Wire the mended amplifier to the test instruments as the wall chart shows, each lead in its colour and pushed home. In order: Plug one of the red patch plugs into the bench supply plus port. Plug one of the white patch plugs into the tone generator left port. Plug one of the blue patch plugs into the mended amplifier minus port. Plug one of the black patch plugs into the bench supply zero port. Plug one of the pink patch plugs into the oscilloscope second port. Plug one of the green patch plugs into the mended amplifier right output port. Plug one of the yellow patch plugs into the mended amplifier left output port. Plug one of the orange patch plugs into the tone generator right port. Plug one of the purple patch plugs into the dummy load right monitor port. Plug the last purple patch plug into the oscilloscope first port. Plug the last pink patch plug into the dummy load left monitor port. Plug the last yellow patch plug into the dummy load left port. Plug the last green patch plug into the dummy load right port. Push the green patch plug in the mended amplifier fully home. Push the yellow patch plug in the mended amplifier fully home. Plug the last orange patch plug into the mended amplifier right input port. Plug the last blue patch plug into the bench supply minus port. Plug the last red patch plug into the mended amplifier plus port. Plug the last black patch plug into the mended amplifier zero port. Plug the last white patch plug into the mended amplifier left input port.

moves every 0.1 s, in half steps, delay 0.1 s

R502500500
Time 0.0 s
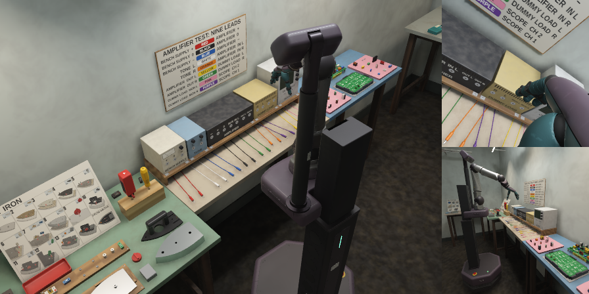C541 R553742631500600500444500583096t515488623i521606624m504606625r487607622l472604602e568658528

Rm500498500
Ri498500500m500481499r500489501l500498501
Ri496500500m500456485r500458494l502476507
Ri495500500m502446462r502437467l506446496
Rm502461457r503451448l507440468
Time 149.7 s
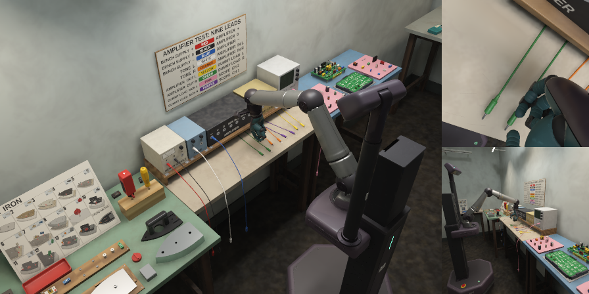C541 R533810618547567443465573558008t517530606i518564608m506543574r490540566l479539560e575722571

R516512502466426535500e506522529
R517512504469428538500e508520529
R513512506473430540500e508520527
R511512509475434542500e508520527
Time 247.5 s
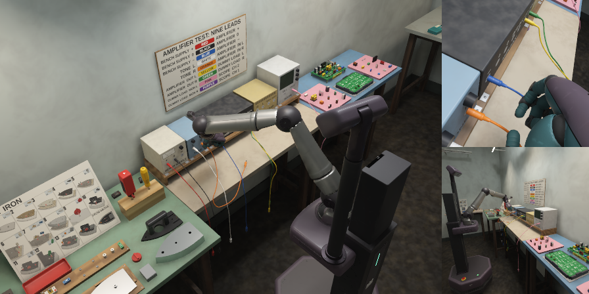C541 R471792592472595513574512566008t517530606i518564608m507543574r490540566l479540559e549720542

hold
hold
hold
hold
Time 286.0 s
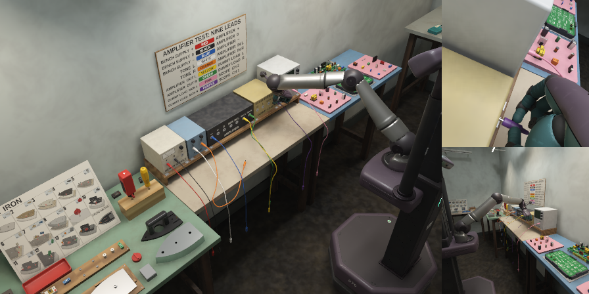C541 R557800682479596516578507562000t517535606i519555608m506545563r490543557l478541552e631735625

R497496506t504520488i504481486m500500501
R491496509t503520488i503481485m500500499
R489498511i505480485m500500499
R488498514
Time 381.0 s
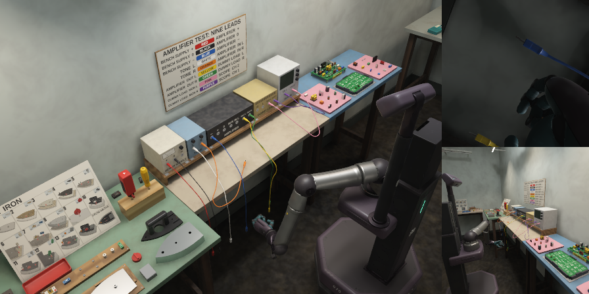C541 R532911581528522593404500529018t517524607i517570607m507544574r490540566l478539560e574816548

R537506556500466498500
R542508563500462498500
R543508565500462498500
R542508563500464498500e498488514
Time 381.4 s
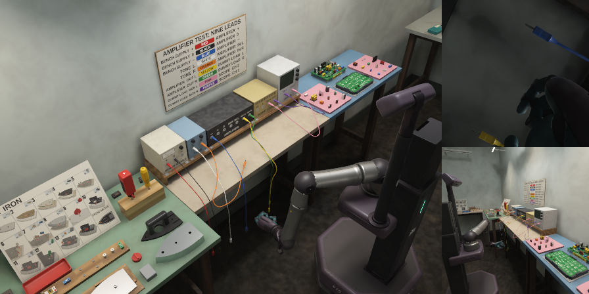C541 R537912589512522597401500512018t517524607i517570607m507544574r490540566l478539560e574811549

R532504544498474498500
R519502526
hold
hold
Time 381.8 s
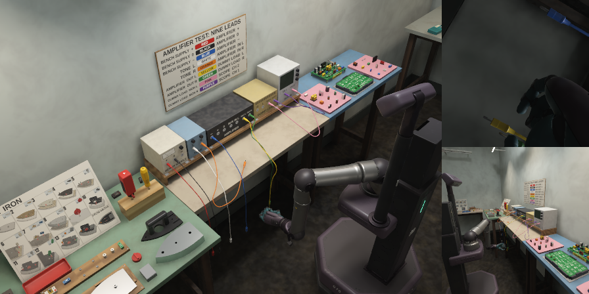C541 R541913596499523597400501499018t517524607i517570607m507544574r490540566l478539560e573810550

hold
hold
R499502510t500501499i500499500
R498506518498500500500t500504498i500497499m500500499r500500499l500500499
R497508525t500501500i500499500m500500501r499500500l501500500
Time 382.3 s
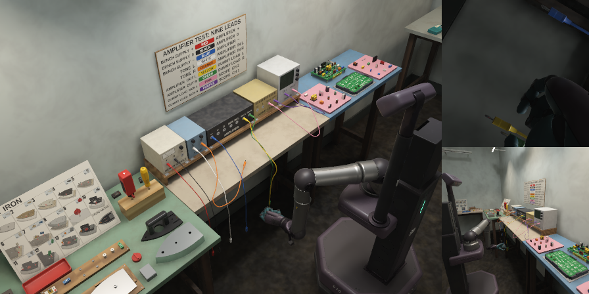C541 R541913596498523597400501498017t517524607i517570607m507544574r490540566l478539560e573810551

R499506524t500504499i500497499m500500499r500500499l501500499
R499506524498500500500t500502501i500497501m500500501r500500501l500500501
R501504522t500501500i500498500m499500500r501500500l500499500
R500502516t500500501i500499501r500500501l500500501
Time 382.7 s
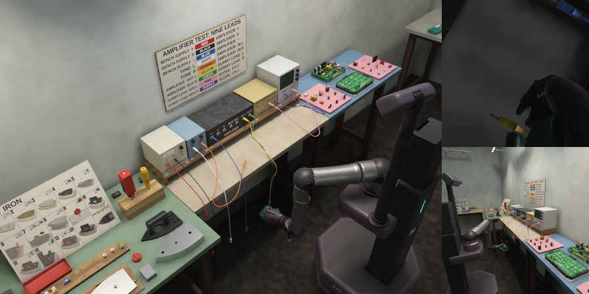C541 R540915600498524597400501498012t517528606i517566607m507544573r490540566l479539559e573811553

Rt500502499i500497499r500500499l500500499
Rt500499500i500500501m500500501r499500500l501500500
Rt501500500l501500500
Rt500504501i500495501l500500501
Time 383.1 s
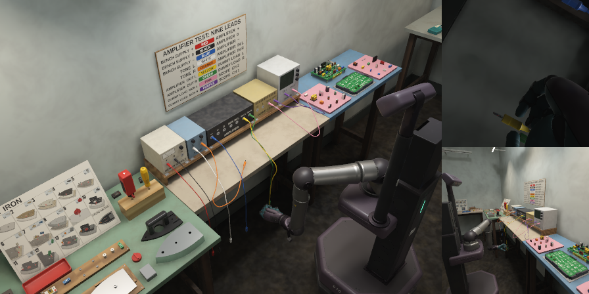C541 R540915602498524597400502498011t517528606i517565608m506543574r490540566l479539559e573811554

hold
Rt500504500i501494499
Rt500502500i501494499
Ri501494500
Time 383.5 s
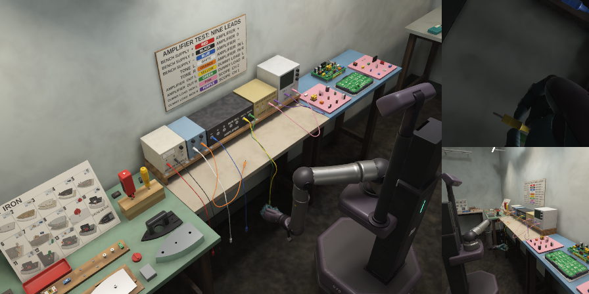C541 R540915602498524597400502498004t517533607i518560608m506543574r490540566l478539560e573811554

Rt500502500i500495500
Rt500499499i500499499
Rt501502497i501497497m500500499r500500499l501500499
Rt501506496i501494496m500500497r501500497l501500497
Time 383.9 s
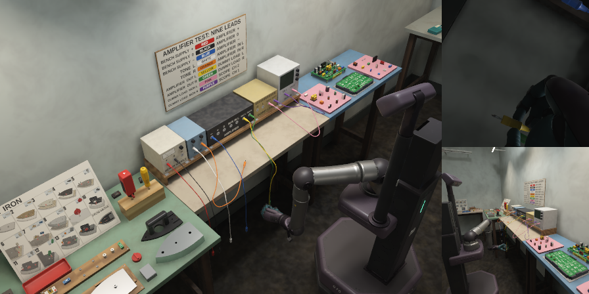C541 R540915602498524597400502498002t517533606i519556608m506543574r490540566l478539560e573811554

Rt501508496i501493496
Rt500506498m500500497r500500497l501500497
Rt500507498i501492497m500500497r500500497l501500497
Rm500500497r500500497
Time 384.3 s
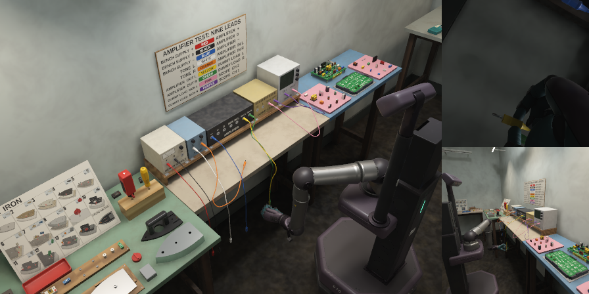C541 R540915602498524597400502498000t518535605i519555607m506544571r490540563l479539556e573811554

Ri502492496m500500497r500500497l500500498
Rt501508496m500500497r500500497l500500498
hold
Rm500500497r500501498l500501498
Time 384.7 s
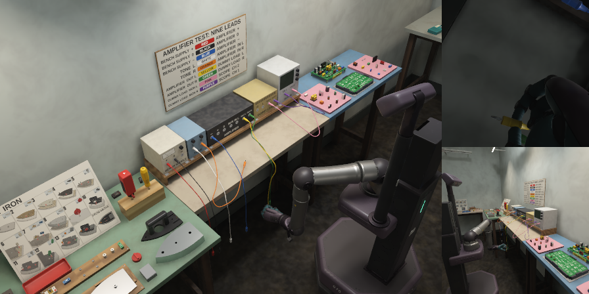C541 R540915602498524597400502498000t517535606i520555608m506544567r491540559l479539553e573811554

R504498499498500502500
R511498491489506506500t502506498m500501497
R521498479475514509500i500493496r499501499l500501499
R528498468463522511500
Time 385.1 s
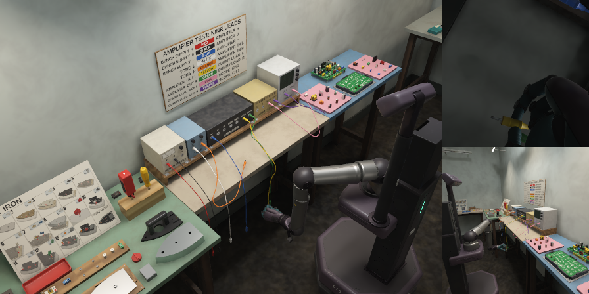C541 R541915602499527596400500499000t517535606i520555608m506544563r491541557l479540552e573810554

R534498463457526512500t501506497r499501499l500501499
R534498463455526514500i500494496r500502499
R536496465455526514500
R534488465455526514500t501505498
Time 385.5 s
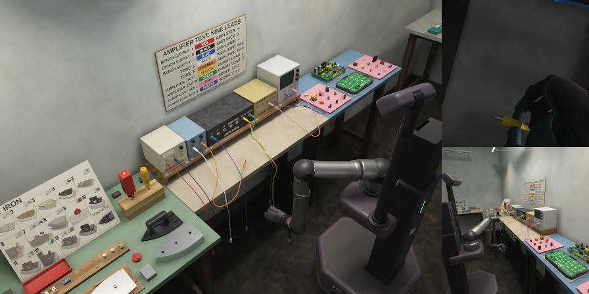C541 R547916595510551586401494515000t518535606i519555608m506545563r490543556l478542551e573801560

R530476468455526514500
R527460472455526514500
R523442479455526514500
R518424484455526514500
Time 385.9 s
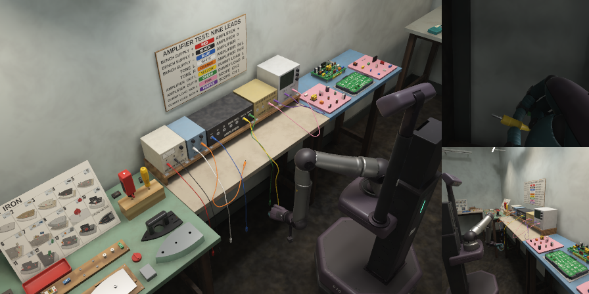C541 R551913591516568572404493528000t518535606i519555608m506545563r490543556l478542551e575793565

R515412488455526512500e558384571
R513404488455526512500e570382572
R513400490457526512500
R513394490459524513500
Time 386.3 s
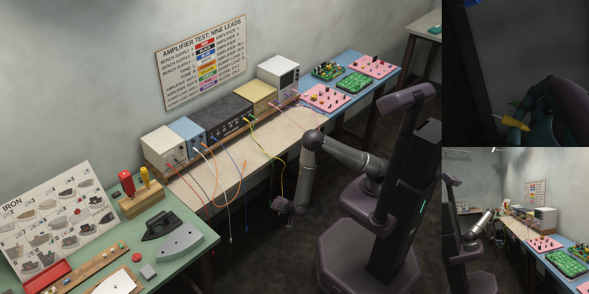C541 R553901587519584550410495543000t518535606i519555608m506545563r490543556l478542551e583776575

R511388493461524513500
R509378495463522511500
R506368499467520510500
R504358499469518508500
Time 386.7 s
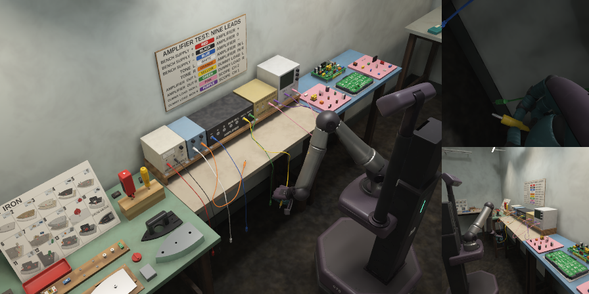C541 R555884586518594529416499555000t518534606i519555608m506545563r490543556l478542551e598757583

R502352502473516508500
R502348502473514508500
R500348502475514507500
R500346502475514507500
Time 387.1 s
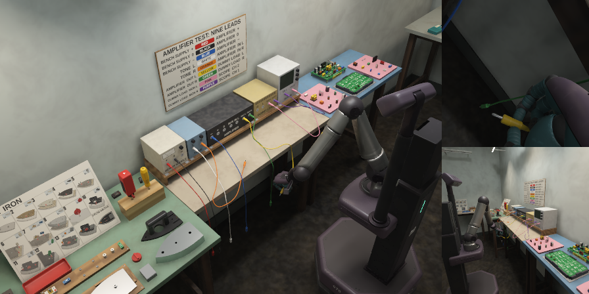C541 R555861585516598513421505562000t518534606i519555608m506545563r490543556l478542551e620742584

R500348502475514507500
R502350502475516507500
R504354503475518507500
R505360509475524507500
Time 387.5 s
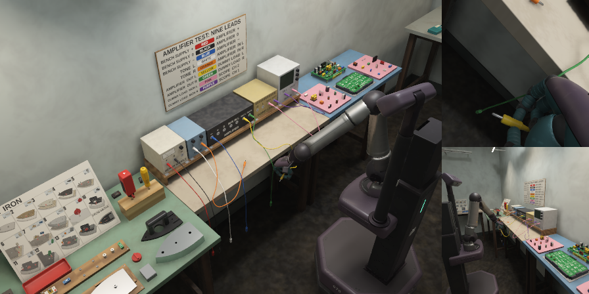C541 R555837585512599499426510567000t518534606i519555608m506545563r490543556l478542551e641734580

R506366513475530509500
R509374519475536509500
R509380523477540509500
R512386529477544507500
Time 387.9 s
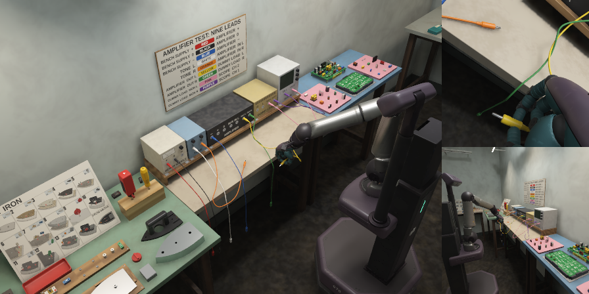C541 R555817587506599484438516576000t518534606i519555607m506545563r490543556l478542551e654731572

R512388531479546507500
R512392533479548507500
R512396533479548507500
R513408539481548507500
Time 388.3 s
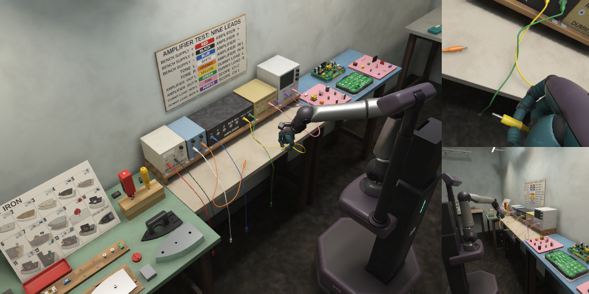C541 R556797592495596471460525588000t518534606i519555607m506545563r490543556l478542551e659731567

R512422545480548505500
R513444555484550504500
R510460561486550504500
R511474567488552502500
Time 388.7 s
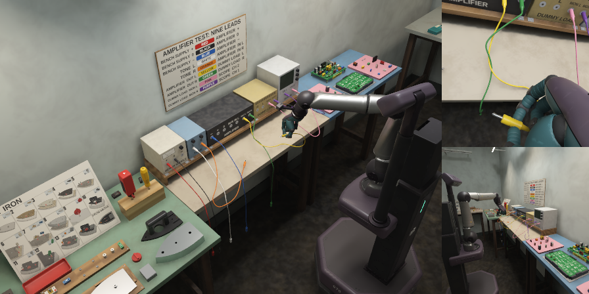C541 R557788598486593465481532593000t518534606i519555607m506545563r490543556l478542551e659731567

R509482571490552501500
R510486573490552501500
R510486573490552501500
R510488573490552501500
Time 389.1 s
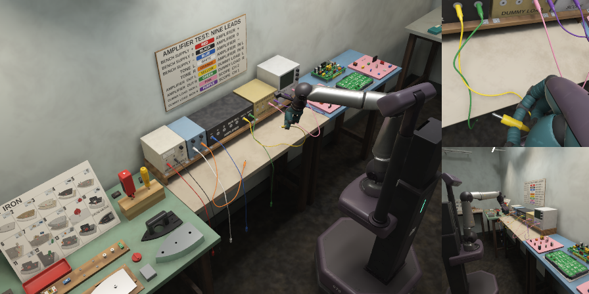C541 R558785609475591466507537593000t518534606i519555607m506545563r490543556l478542551e656731571

R509488571492552501500
R508492574496550501500
R506496574500548500500e473508542
R499508573510544497500
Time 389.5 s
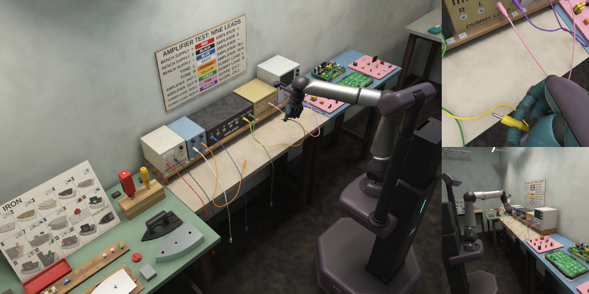C541 R558783621466589470532541586000t518534606i519555607m506545563r490543556l478542551e652732576

R494518575517540494500
R488528576529536490500
R484534577535532489500
R480540575541528489500
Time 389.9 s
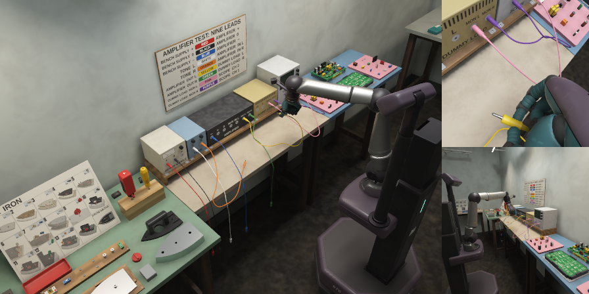C541 R557787635465593490553529580000t518534606i519555607m506545563r490543556l478542551e645734584

R480544575543528486500
R478546576545526486500
R478546578545528486500
R478546578545528486500
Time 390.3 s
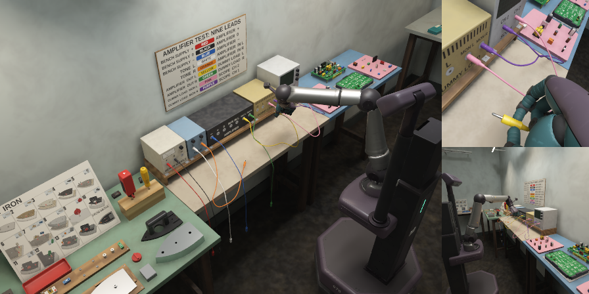C541 R554793646471595513564510576000t518534606i519555607m506545563r490543556l478542551e638736588

R480544575543526486500
R485532556533520490500
R492518533
hold
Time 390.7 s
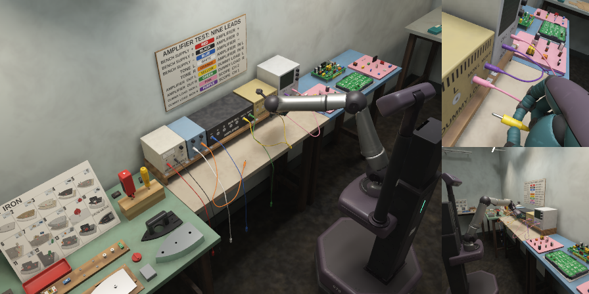C541 R550800659481591537574489566000t518534606i519555607m506545563r490543556l478542551e625742593

hold
hold
R502500500
hold
hold
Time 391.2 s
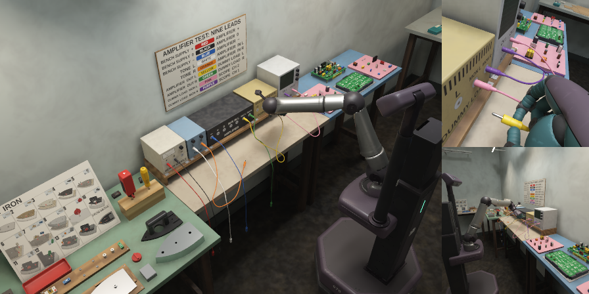C541 R550800659481591538575488565000t518534606i519555607m506545563r490543556l478542551e624743593

R504500499
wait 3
R492502515496502497500t500507497i501493496
R478506531491504491500t500508496
R467508545486506488500i502492495
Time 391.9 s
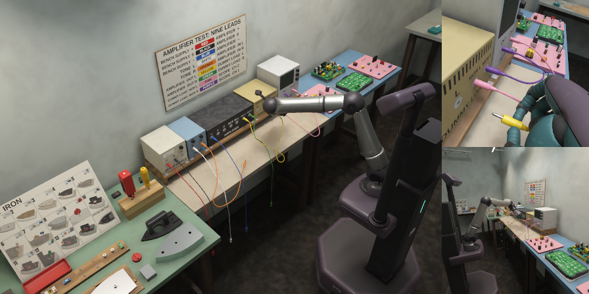C541 R550800659482591538575488565000t518534606i519555607m506545563r490543556l478542551e624743593

R466508547486506488500
R476506535
hold
hold
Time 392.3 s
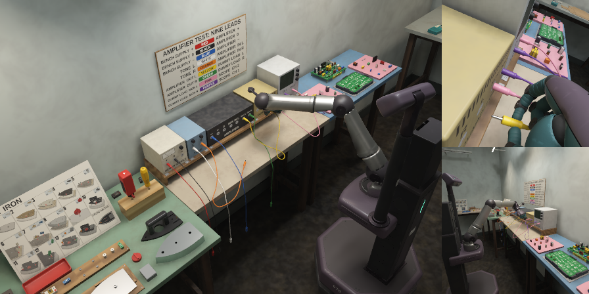C541 R545802666489594532576488564000t517535606i520555607m506545563r490543556l478542551e615750599

hold
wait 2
R499498506
R498496512
R496496515e492514515
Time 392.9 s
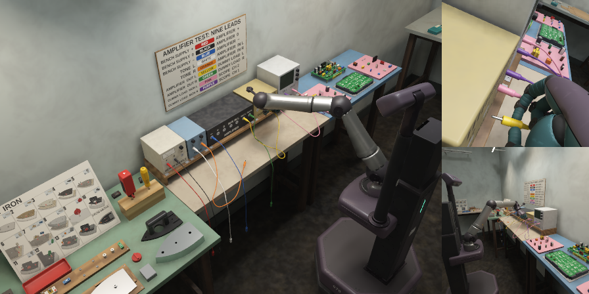C541 R544802667489594531576487564000t517535606i520555607m506545563r490543556l478542551e613751600

R495496511
R493496507
R493496505
hold
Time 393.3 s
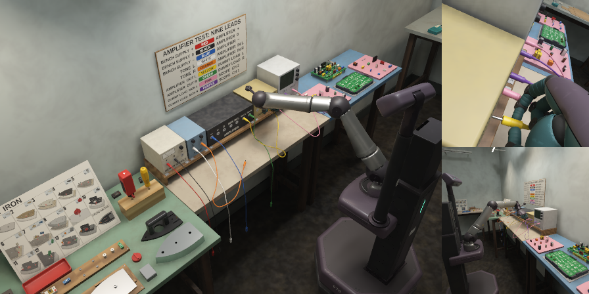C541 R543802669489594531576487564000t517535606i520555607m506545563r490543556l478542551e612753602

hold
Rt502507497i500492496
hold
hold
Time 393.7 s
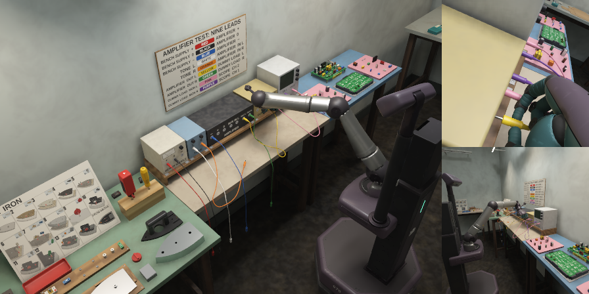C541 R543802669489594531576487564000t517535606i520555607m506545563r490543556l478542551e611754602

R496498502
R492496503t503513493i503488492m500500501l500500501
R489498506t503519489i504482487
R487498510
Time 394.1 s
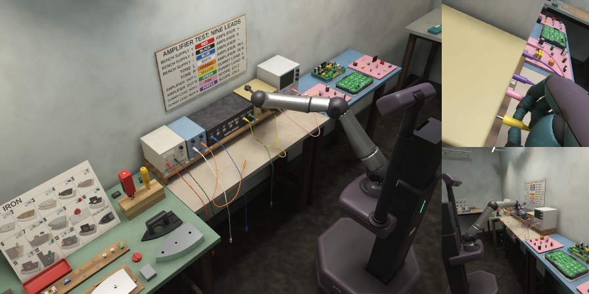C541 R542801669489594531576488564000t518535605i519555607m506545563r490543556l478542551e610755602

R487500510t503519489i504481487m500500499
R487498512500500500500
R487498512t504518490
R489496511
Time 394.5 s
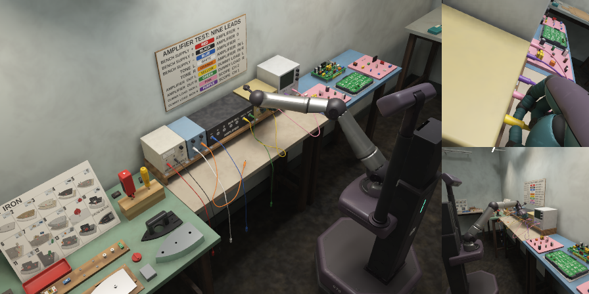C541 R540801670489594531576488563000t516537605i519555608m506545563r490543556l478542551e609756603

R491496507
R492498503
Ri505480484m500501500l500500499
R494502503
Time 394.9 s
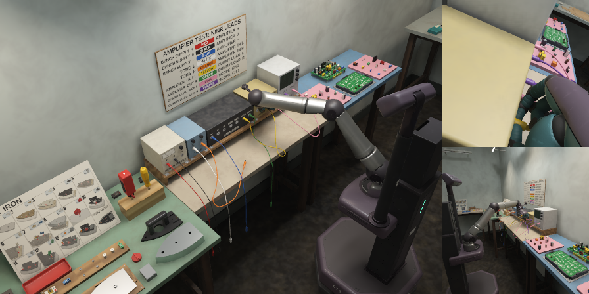C541 R539801671490594531576487563000t517538604i519556609m506545563r490543556l478542551e607758603

R497500504t503515492
R499500506
hold
hold
hold
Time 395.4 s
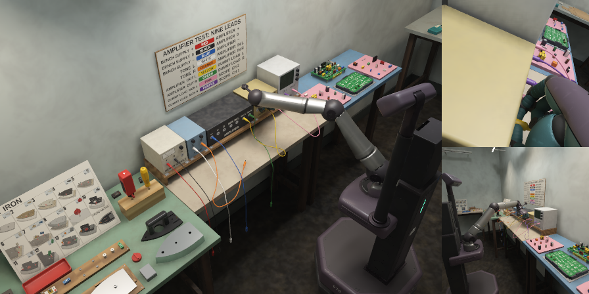C541 R539801671490594531576488563000t517538604i518556609m506545562r490543556l478542550e607758603

R502498502
R504498501
R506498501
Rt503512495i504483488
Rt500504499i501494497
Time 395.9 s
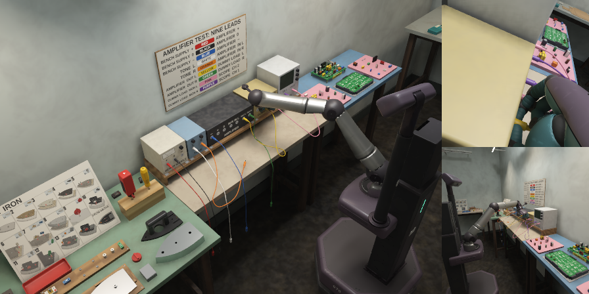C541 R539801671489594531576487563000t517537604i519555608m506545562r490543556l478542550e608757603

Rt500499500i500501500
Rt500497501i500503500
Rt500496501i500505499
Rt500493501i499508499m500499505r500498503l501499503
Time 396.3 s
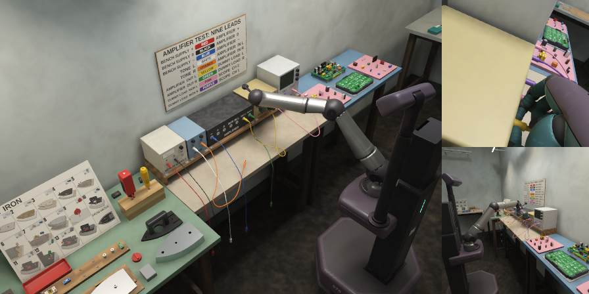C541 R539801672489594531576487564002t517534605i518558609m506545563r490543556l478542550e608757603

Rt500493501i499506499m500498507r500498506
Rt500498501i499502500m500498507r500498506l501498506
R504496498t500502500m500500506r500500502l500499503
R511488493496500502500i500501501m500500502r500500502
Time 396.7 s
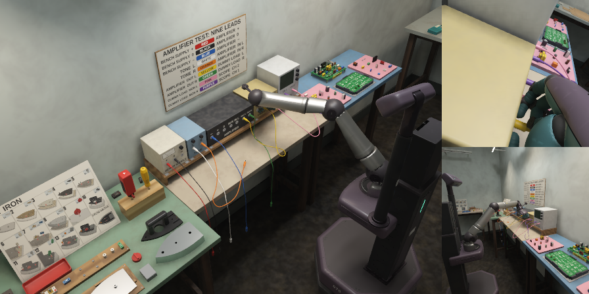C541 R539801672490594531576487564010t517528606i518563607m506543569r490541561l478540554e608757603

R516480484495500505500m500500502r500500502l500500502
R521472479489500509500m500500502
R523472475482498516500r500500502
R525474477475498523500r500500502l501500502
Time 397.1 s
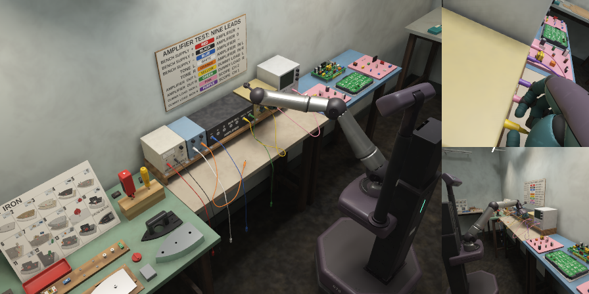C541 R541799670488595529576490564008t517531606i518564608m506543573r490541564l478539557e610755603

R525474477467496528500m500500501
R525476477464496533500
R523476475462496533500
R527476472460496533500
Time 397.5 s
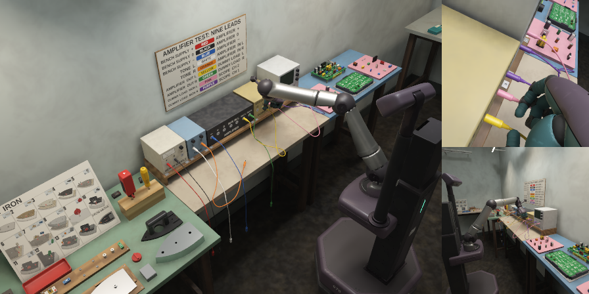C541 R544795665472595512575514565008t517531606i518564608m506543574r490541566l479539559e622748603

R528474470458496534500
R532470468458494532500
R532468466459494529500e564480512
R525476473468494520500
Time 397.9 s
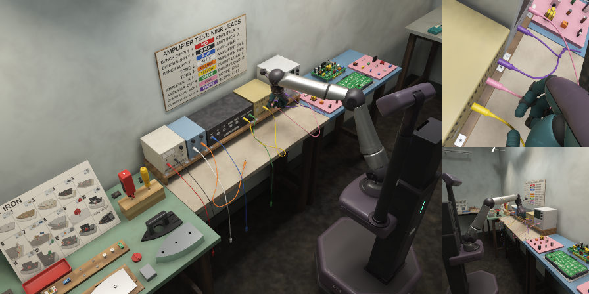C541 R548791660456589490569540560008t517531606i518564608m506543574r490541566l479539559e632744604

hold
hold
hold
R504496499
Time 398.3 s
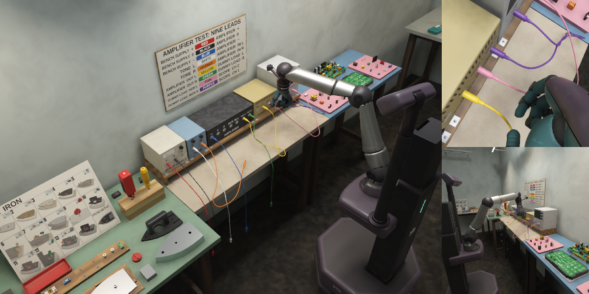C541 R550789657451585480565551557008t517531606i518564608m506543574r490541566l479539559e635743605

R504498499
hold
Re495498491
Re489494481
Re485494476
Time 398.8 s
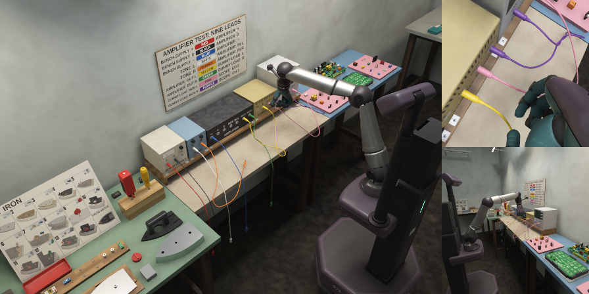C541 R550789657451584480564551557008t517531606i518564608m506543574r490541566l479539559e635743605

Re484494474
hold
hold
hold
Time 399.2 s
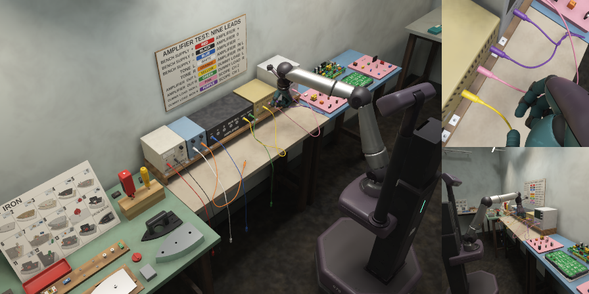C541 R550789656451584479564551557008t517531606i518564608m506543574r490541566l479539559e633742601

hold
hold
R519502463501488490500t500493502i499506499
R535508427501476480500
R547510395500466470500t500494501
